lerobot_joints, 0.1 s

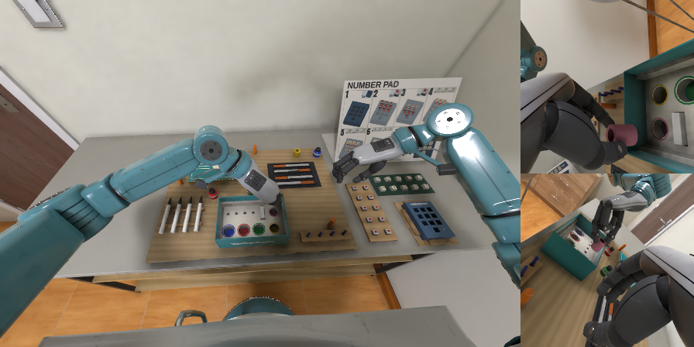R joints 33 49 -13 101 99 -89 -59, 433 -266 951, 1 20 -98, 8 98 20, 36, tips 15 21 124, 24 72 125, 7 72 126. L joints 63 22 -67 104 84 -66 -75, 406 -52 924, 34 -33 -88, 70 71 0, 10, tips 15 -30 124, 15 -66 125, 6 -44 63. Torso joints 302. Base. Camera 146 -5 1351, 62 -4 -78, -6 -100 0
{"right_j1.pos": 33.3, "right_j2.pos": 49.4, "right_j3.pos": -12.8, "right_j4.pos": 100.6, "right_j5.pos": 99.5, "right_j6.pos": -89.5, "right_j7.pos": -58.9, "right_grip.pos": 38, "right_thumb_x.pos": 15.3, "right_thumb_y.pos": 21.2, "right_thumb_z.pos": 124.0, "right_index_x.pos": 24.0, "right_index_y.pos": 72.0, "right_index_z.pos": 125.3, "right_middle_x.pos": 6.6, "right_middle_y.pos": 72.5, "right_middle_z.pos": 125.5, "left_j1.pos": 62.9, "left_j2.pos": 21.7, "left_j3.pos": -66.6, "left_j4.pos": 103.8, "left_j5.pos": 83.7, "left_j6.pos": -66.0, "left_j7.pos": -74.9, "left_grip.pos": 10, "left_thumb_x.pos": 15.2, "left_thumb_y.pos": -30.1, "left_thumb_z.pos": 124.0, "left_index_x.pos": 15.4, "left_index_y.pos": -65.7, "left_index_z.pos": 125.1, "left_middle_x.pos": 6.1, "left_middle_y.pos": -44.3, "left_middle_z.pos": 63.3, "t1.pos": 302.0, "forward.pos": 0.0, "left.pos": 0.0, "turn_left.pos": 0.0}

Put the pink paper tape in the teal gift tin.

{"right_j1.pos": 33.2, "right_j2.pos": 49.4, "right_j3.pos": -12.8, "right_j4.pos": 100.7, "right_j5.pos": 99.5, "right_j6.pos": -89.5, "right_j7.pos": -58.9, "right_grip.pos": 38, "right_thumb_x.pos": 15.5, "right_thumb_y.pos": 21.0, "right_thumb_z.pos": 124.0, "right_index_x.pos": 24.0, "right_index_y.pos": 72.2, "right_index_z.pos": 125.4, "right_middle_x.pos": 6.5, "right_middle_y.pos": 71.9, "right_middle_z.pos": 125.6, "left_j1.pos": 61.3, "left_j2.pos": 19.5, "left_j3.pos": -68.1, "left_j4.pos": 99.2, "left_j5.pos": 85.5, "left_j6.pos": -66.2, "left_j7.pos": -82.9, "left_grip.pos": 0, "left_thumb_x.pos": 15.6, "left_thumb_y.pos": -38.7, "left_thumb_z.pos": 122.0, "left_index_x.pos": 16.6, "left_index_y.pos": -57.6, "left_index_z.pos": 122.9, "left_middle_x.pos": 6.1, "left_middle_y.pos": -44.4, "left_middle_z.pos": 63.3, "t1.pos": 302.0, "forward.pos": 0.0, "left.pos": 0.0, "turn_left.pos": 0.0}
